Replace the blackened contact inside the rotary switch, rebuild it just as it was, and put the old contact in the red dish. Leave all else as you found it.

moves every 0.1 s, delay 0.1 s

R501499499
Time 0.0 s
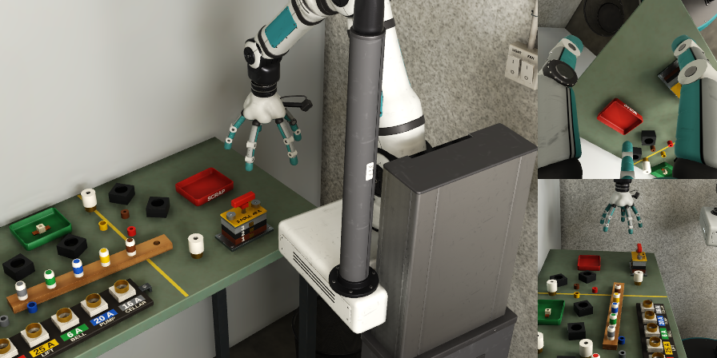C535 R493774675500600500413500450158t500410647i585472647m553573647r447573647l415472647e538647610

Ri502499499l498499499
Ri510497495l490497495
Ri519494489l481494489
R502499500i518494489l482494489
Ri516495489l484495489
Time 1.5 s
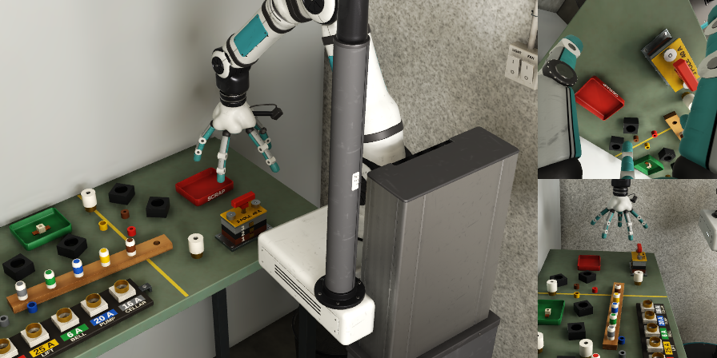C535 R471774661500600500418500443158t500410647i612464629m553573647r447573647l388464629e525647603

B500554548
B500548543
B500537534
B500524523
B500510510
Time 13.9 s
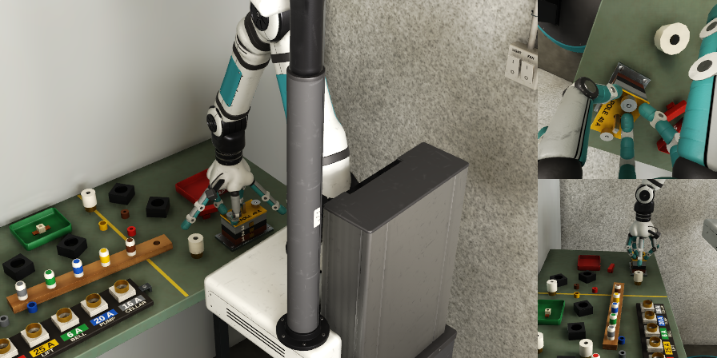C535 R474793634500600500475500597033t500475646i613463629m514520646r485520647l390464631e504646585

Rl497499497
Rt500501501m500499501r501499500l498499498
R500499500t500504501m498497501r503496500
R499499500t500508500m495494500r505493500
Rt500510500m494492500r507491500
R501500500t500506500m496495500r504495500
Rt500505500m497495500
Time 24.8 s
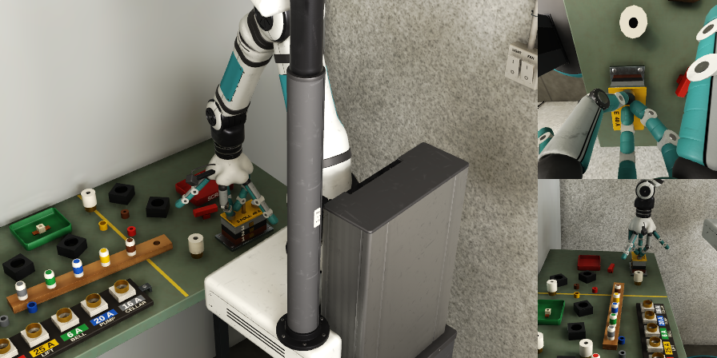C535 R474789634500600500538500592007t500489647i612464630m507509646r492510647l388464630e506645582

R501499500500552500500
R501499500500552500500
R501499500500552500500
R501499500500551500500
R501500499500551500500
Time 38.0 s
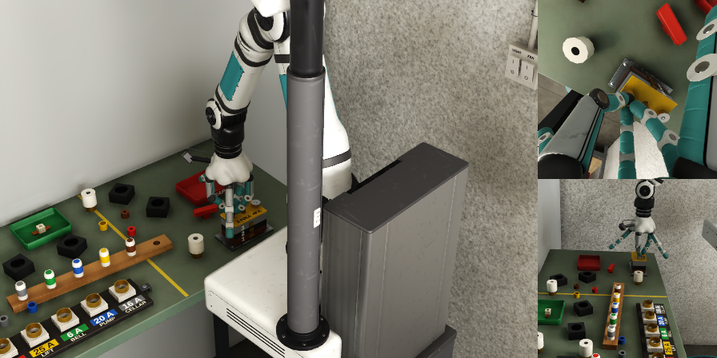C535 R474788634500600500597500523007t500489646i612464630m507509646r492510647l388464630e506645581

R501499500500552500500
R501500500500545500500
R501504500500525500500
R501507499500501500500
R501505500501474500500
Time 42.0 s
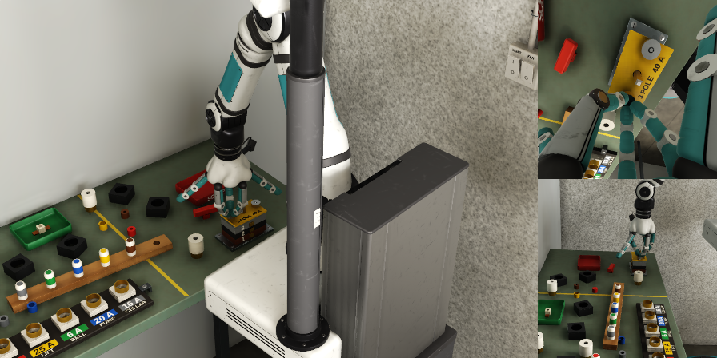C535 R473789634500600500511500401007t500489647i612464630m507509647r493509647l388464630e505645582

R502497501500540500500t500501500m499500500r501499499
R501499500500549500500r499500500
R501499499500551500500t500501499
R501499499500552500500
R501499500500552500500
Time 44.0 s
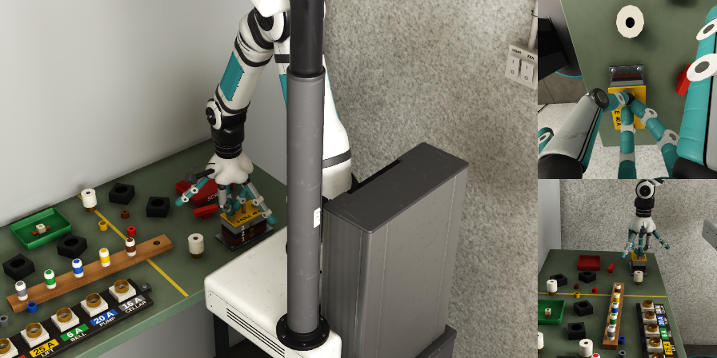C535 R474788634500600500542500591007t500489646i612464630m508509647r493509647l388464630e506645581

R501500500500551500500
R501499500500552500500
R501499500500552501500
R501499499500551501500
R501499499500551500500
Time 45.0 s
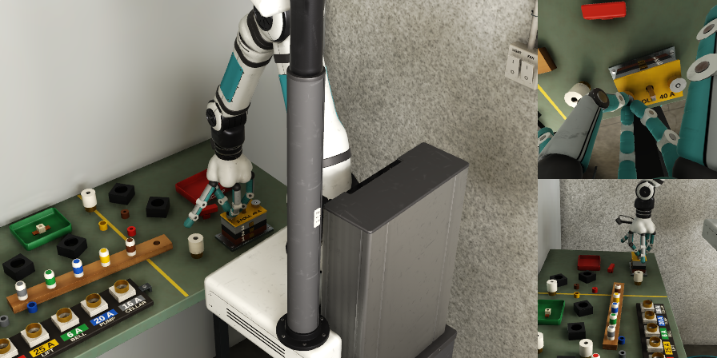C535 R473789634500600500583500444007t500490646i612464630m507509647r493510647l388464630e505645582

R501504499500451500500
R502504499500447499500
R502505499500447499500t500498502
R502505499500447500500r503499499
R502505499500447500500r503498499
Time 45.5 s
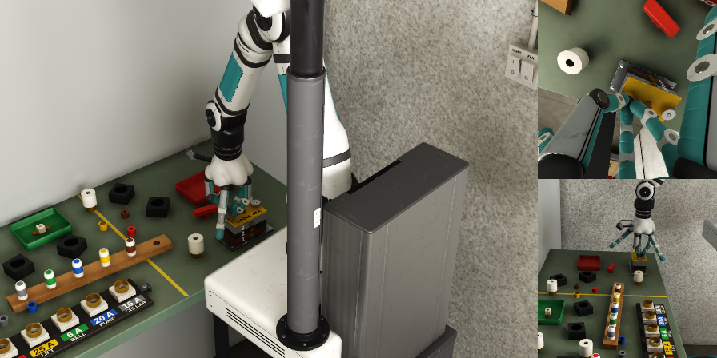C535 R473789634500600501597500524007t500490646i612464630m507509647r492510647l388464630e505645582

R503505499500447499500t500497502
R503505499500447499500r504498499
R502505499500447499500
R503505499500447499500t500496502r503497498
R502505500500447499500r503497498
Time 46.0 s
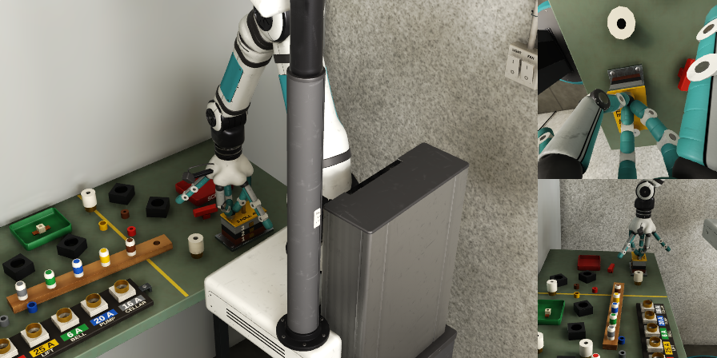C535 R473789634499600500533500594006t500490646i612464630m507509647r493510648l388464630e505645582

R502505500500447499500
R502505500500447500500
R502505500500447500500t500496503
R503505500500447500500t500495503r503496497
R502505500500447500500
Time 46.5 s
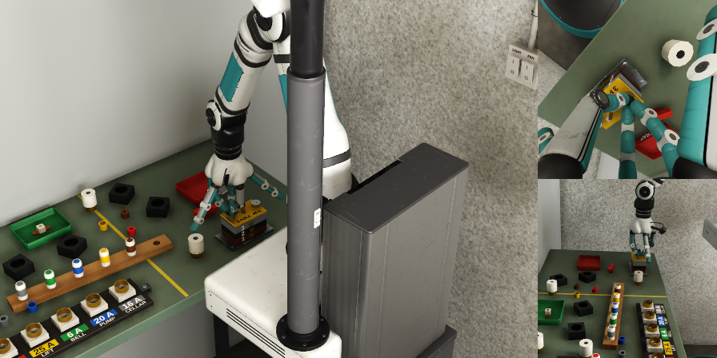C535 R473789634500600500431500573006t500491646i612464630m508509647r494510647l388464630e505645582

R502505499500447500500r501498498
R502505499501447500500t500494503m498499499
R502505499501447500500t500493503
R502505500500447500500r501499500
R502505500500447500500m498498499
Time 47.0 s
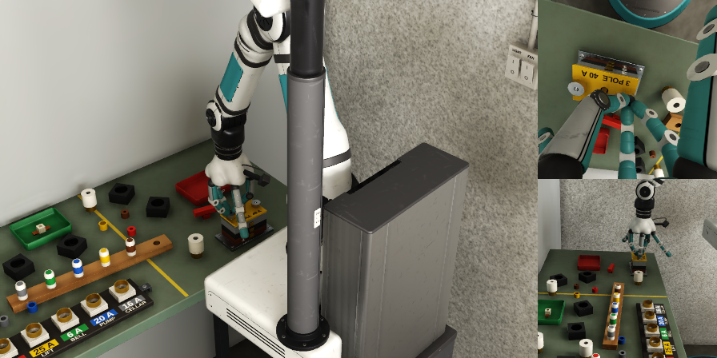C535 R473789634500600500400500492006t500491646i612464630m507510647r493509647l388464630e505645582

R502505500500447500500t500492504
R502505500500447500500
R502505500500447500500t500491504m499497498
R502505500500447500500r502500499
R502505500500447500500
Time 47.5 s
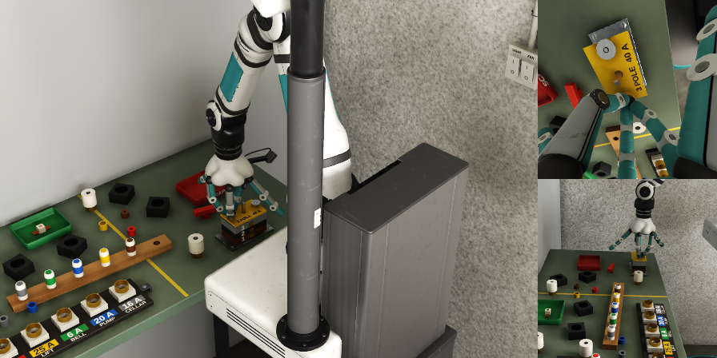C535 R473789634500600500461500408006t500490646i612464630m506510647r492509647l388464630e505645582

R502505500500455500500t500491505m499496499
R502505500500475500500
Rt500490505r503500499
Rt500490505m499496498r502500500
Rt500490505r501500500
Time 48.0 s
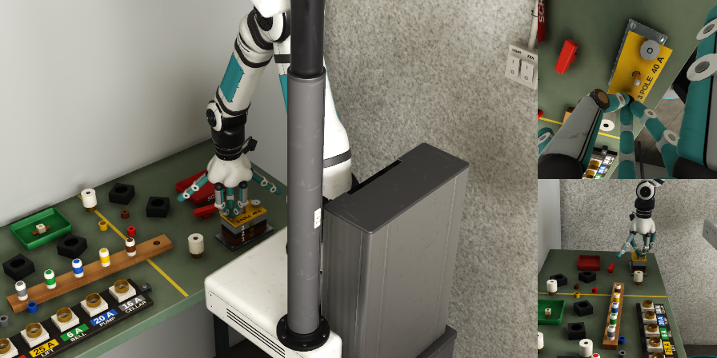C535 R474789634499600500511501401006t500490646i612464630m506509647r492509647l388464630e505645582

R501504500t500487505m501499498r499502500
R501499500t500482504m503503499r497505499
R501497500500501500500t500477504m505508500r495508500
R501497501500507500500t500489499m506510501r495509500
R501498500500511500500t500501497
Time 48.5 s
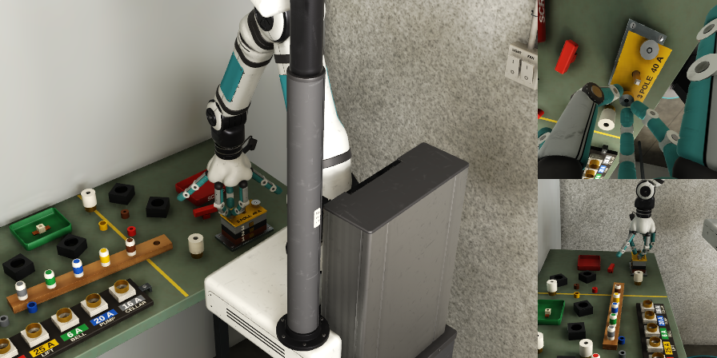C535 R474788634500600501508501400025t500471650i612464630m510513646r489514646l388464630e506645581

Rt500507497
Rr499501500
R501500500
R501502500
R501505500
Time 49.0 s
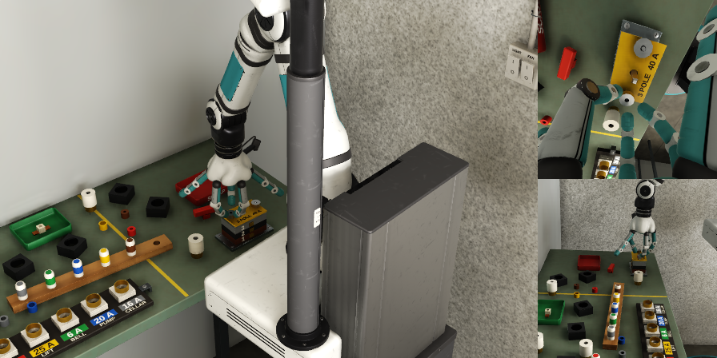C535 R474788634500600500500500400030t500476647i612464630m513518647r487519646l388464630e506644581

R501507500
R501507499
R501505499
hold
R501500500
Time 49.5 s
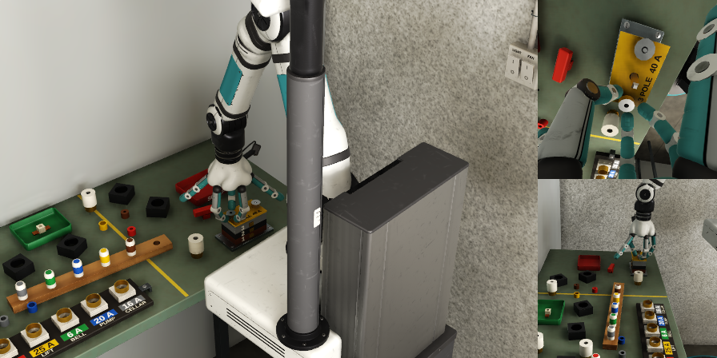C535 R474792634500600500500500400030t500477647i612464630m513518647r487518646l388464630e504646584

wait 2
Rt500503500i501500499m499498500r501498500l499500499
Rt500506500m497496500r503496500
hold
Rt500506500i502499498m497496500r503496500l498499498
Rt500505500m497496500r503496500l498499498
Rt500501500m498498500r500499500
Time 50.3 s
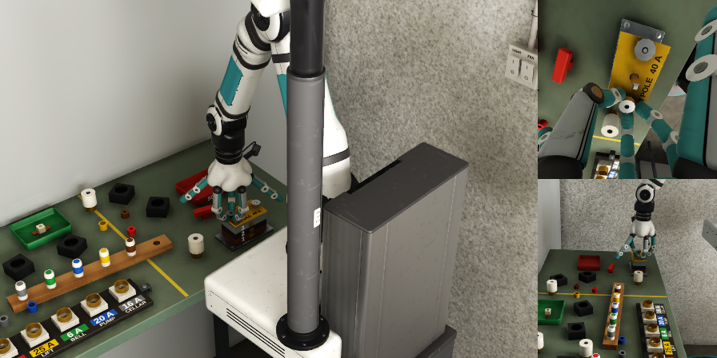C535 R474792634500600500500500400020t500483647i611464631m511515647r489515647l389464631e504646584

Rt500505496i500500499m498497497r503496497l500500499
Rt500510494i497501503m495493495r505493495l503501502
R500500500t500514491i494502506m494491493r507490493l506502505
Rt500513493i493502506l506502505
Ri493502505l504501503
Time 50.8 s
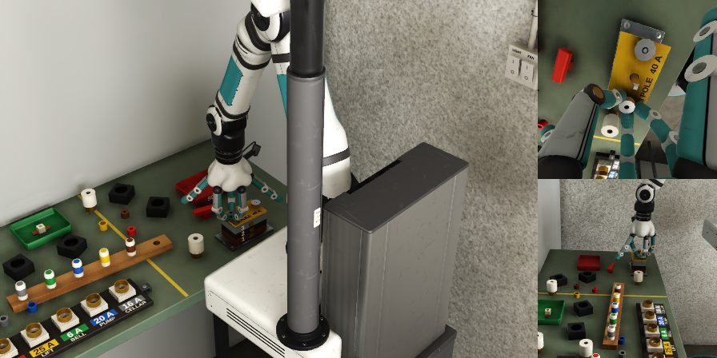C535 R473792634500600500500500400017t500484646i609465633m510513646r490514646l394466635e504646584

R501497499i494502504l503501502
R501494499i495501503m494492495
R501488499i494502504
R498486496i493502504l498499499
R492488488499498500500
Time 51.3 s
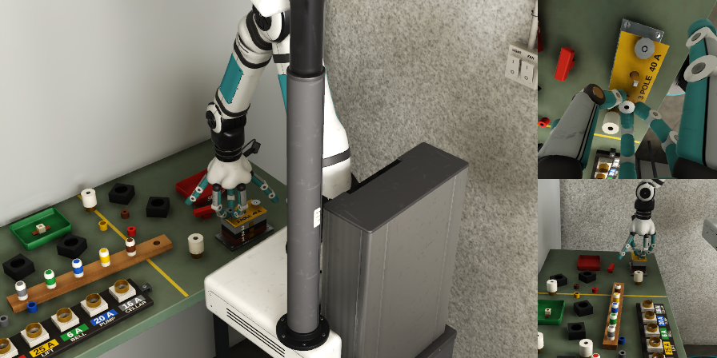C535 R473789634500600501500501400017t500484646i599467640m510513645r490514646l403469642e505645582

R483494479499495500500
R475501469500493500500i496502502
R469509461500492500500
R466516458500491500500i496502502
R467522459500491500500
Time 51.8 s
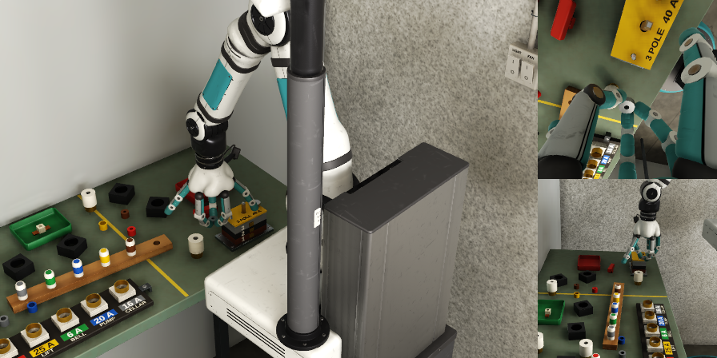C535 R460789618500600500512500401017t500484646i592470644m510513645r490514646l400467640e500644575

R470528463499492501500
R477532470499493501500
R486532482500496501500
R494527491500498501500
R499519497
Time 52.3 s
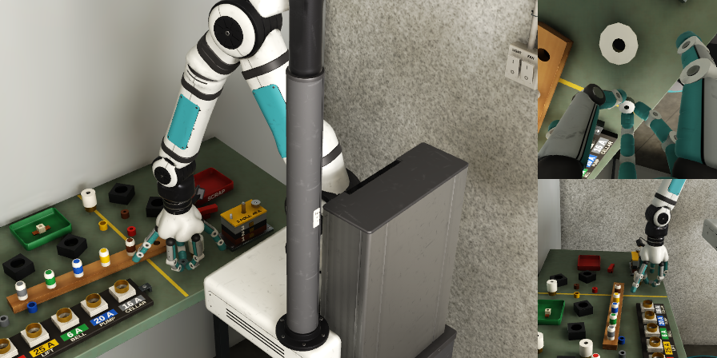C535 R448804603501600501523500403017t500484646i590471645m510513645r490514646l400467640e486650578

R501511499
R501504500
hold
hold
R501500500t500508496m496495498r504494497
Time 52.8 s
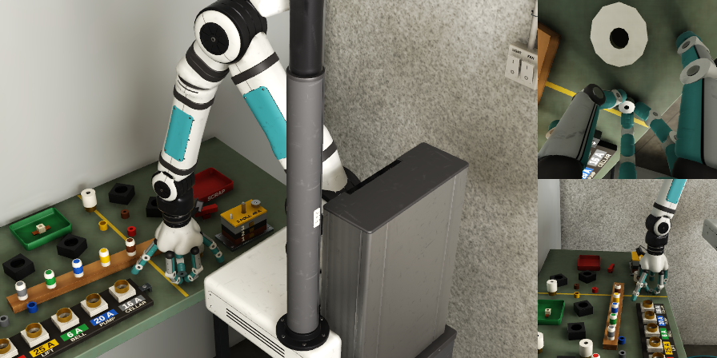C535 R447809602500600500524500403017t500484646i590471645m510513646r490514646l400467640e481653580

R501501500t500501500m499499500r501499500
Rt500499500m500500499r500501500
Rr499501500
Rt500499500m501501500
R501500500t500498500m501501500r499501500
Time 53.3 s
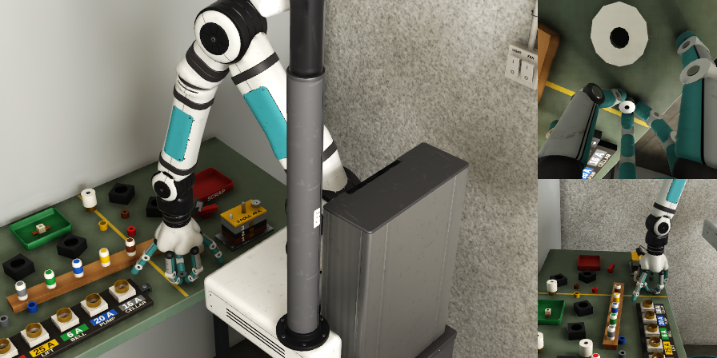C535 R447809602500600500524500403019t500483646i590471645m511515646r490515646l400467640e481653580

Rt500495500m502503500r497504500
Rt500489500i510496494m505507500r494508500l494498496
R502498501t500488500i513495492m506508500r493509500l493498495
R502494501t500489501i513496492m504506501r493508501
R501484500t500497501i512496492m501502501r498502501l496499497
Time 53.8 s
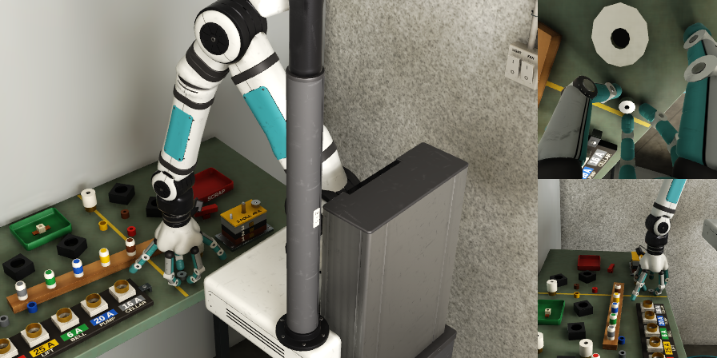C535 R447809602500600500524500403040t500471646i601467639m516522646r483523646l395466636e482653580

R502474500500502500500t500501501i510497493r501499501l495498496
R505470504500510500500t500503500i509497493l495498496
R509472508500519500500
R513477512499529500500l496499496
R515482515499536500500r500499500
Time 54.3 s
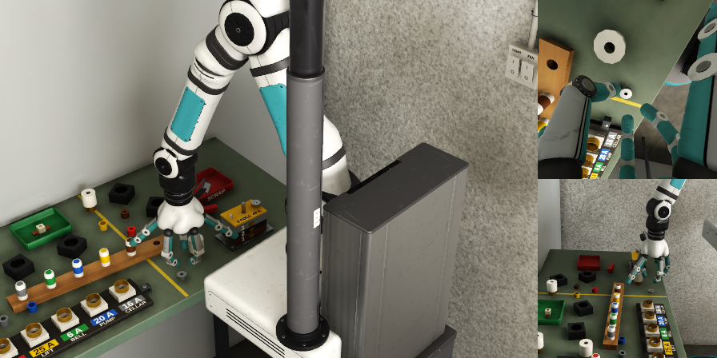C535 R449796604500600500503500400039t500472647i612464630m516522647r484523647l390464632e492646575

R516485517500540500500
R517487517501541500500
R518489517500541500500
R517490517500542500500
R517492517500542499500
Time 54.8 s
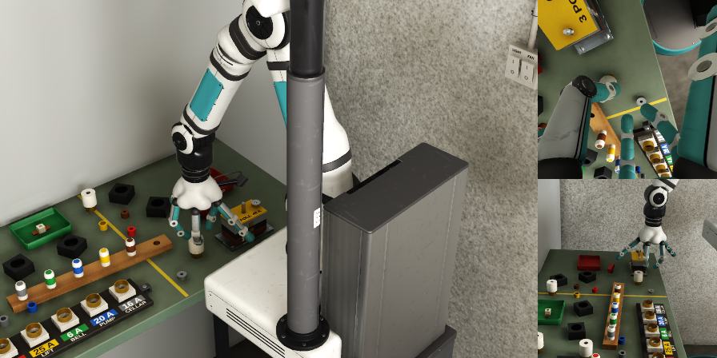C535 R458788613499600500432499427038t500472647i612464630m516522647r484522647l388464629e502643573

R517493517500541499500
R517493518500542500500
R517494517500542500500
R517495517500541500500
R517495517500541500500
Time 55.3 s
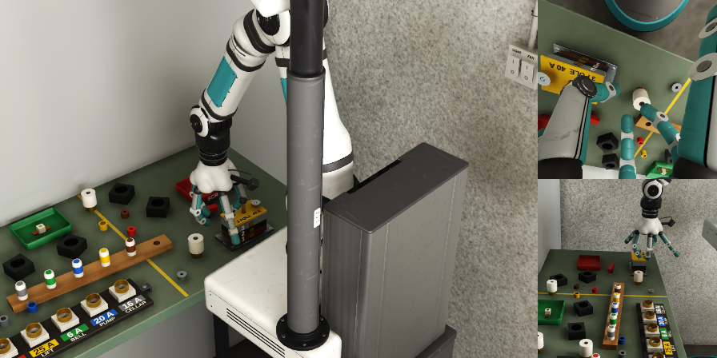C535 R467785623500600500400500499038t500472647i612464630m516522647r484522647l388464629e506642574

R517495517500542500500
R517496517500542499500
R517497517500542499500
R517497517501542500500
R517497517501542500500
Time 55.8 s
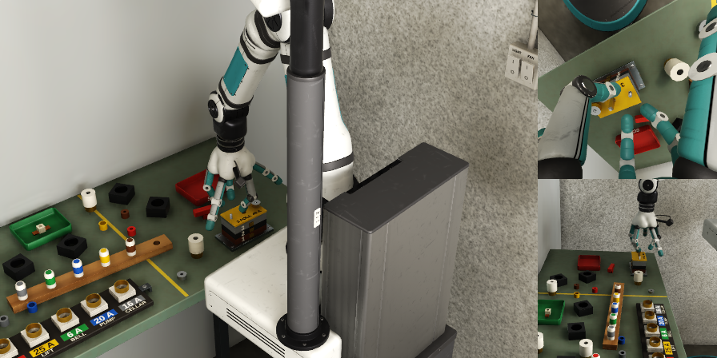C535 R476783633500600500430500572038t500472647i612464630m516522647r484522647l388464629e509642576

R517498517500541500500
R517500517500541500500
R516501516500540500500
R514501514500535500500
R512503511500528499500
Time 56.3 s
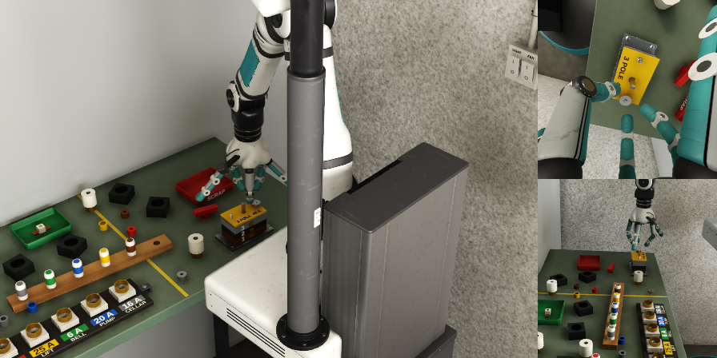C535 R485783643499600500507500600038t500472647i612464630m516522647r484522647l388464629e511644581

R509507507500519499500
R505511504500511500500
R502515501501505500500
R501516500
R501514499500500500500
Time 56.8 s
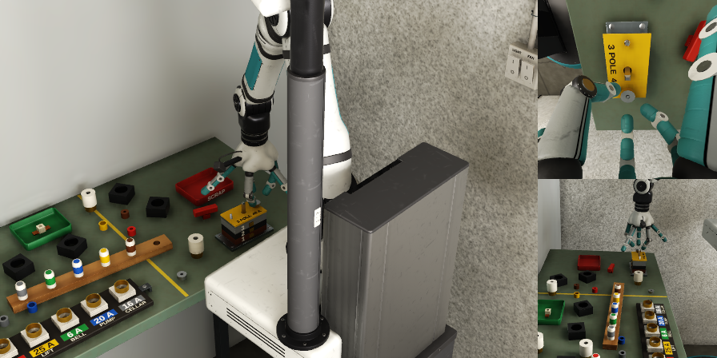C535 R488789645500600500528500596038t500472647i612464630m516522647r484522647l388464629e510645586

R501511500
hold
R501501499
hold
hold
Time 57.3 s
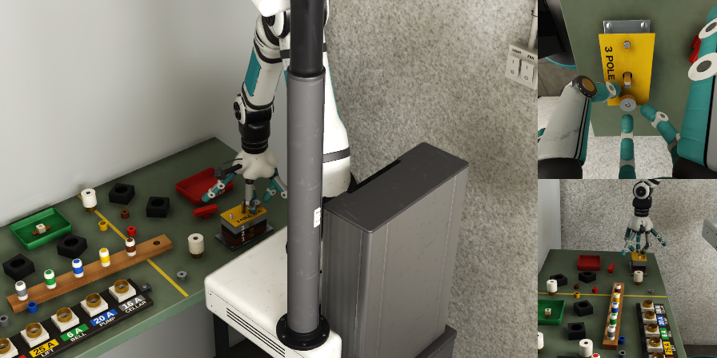C535 R488793645500600500528500596038t500472647i612464630m516522647r484522647l388464629e509647590

R500499499t500502500m499498500r502498500
R499499499t500505500m497496500r504495500
Rt500508500m495493500r505493500
Rt500510500m494491500r506491500
Rt500511500m493491500r505493500
R501500500500497500500t500505500m497495500
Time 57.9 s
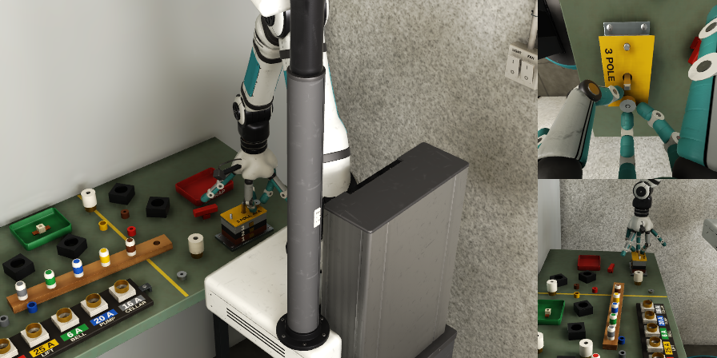C535 R487793645500600500527500596024t500480647i612464630m511516647r488516647l388464629e508647590

R501500499500481500500t500501499m499498499r502498498
R501500499500463500500t500514491i499500501m493490492r509489491l503501503
R501500499500455500500t500523484i495501504m488482486r514482485l506502505
R501500499500455500500t500531476i493502506m484475478r519477479
R501499499500455500500t500535470m483469473r522473474l506502505
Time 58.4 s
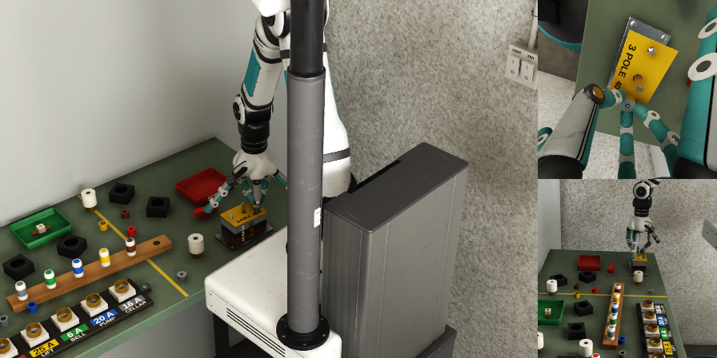C535 R487793645500600500481500598015t500484646i611464631m507514647r490512646l390464631e509647590

R500499499500455500500t500535469i494502505m484468472r523473473l506502505
R500498499500455500500t500535469i494502505m485467472l506502505
R500498499500458500500i494502505l506502504
R500498499500474500500m486467472r523474473l506502504
R501498498500491500500l507502504
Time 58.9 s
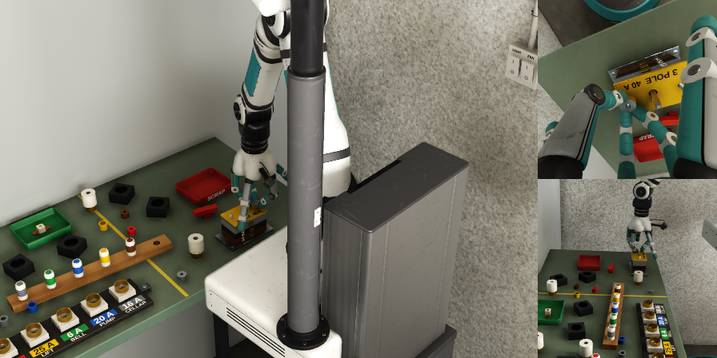C535 R487793645500600500414500551013t500486645i602467639m505514646r490510646l399467638e509647590

Rm486466472l507502504
hold
Rt499528478m486475480r518479481
Rt500511494m496490495r507492495l499500499
Rt500499500m500501500r499500500l497499498
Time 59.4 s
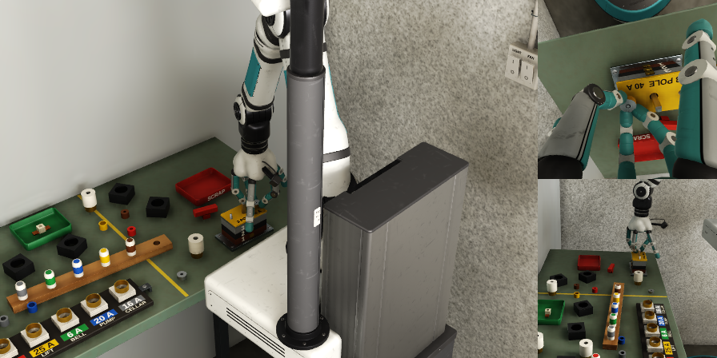C535 R487793645500600500410500544014t500486645i600467640m505515646r490511646l407470643e509647590

R500497499
R500497499t500499499m501500499r500500499
R501492499t500500499r501500499
R501488499t500499499m502501499r500502499
R501491499
